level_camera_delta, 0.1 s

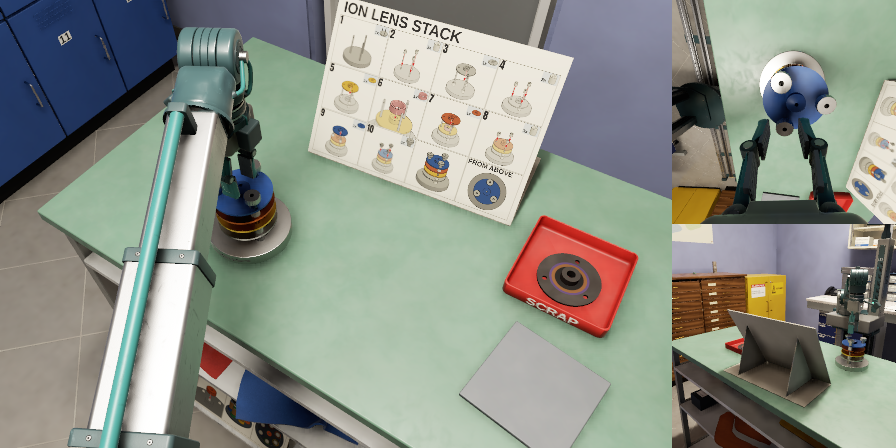R -171 676 630, 0 100 0, 46 0 89, 37. Camera 845, -2 78 62, 100 3 0

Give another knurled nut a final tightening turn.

R512503494500438500500
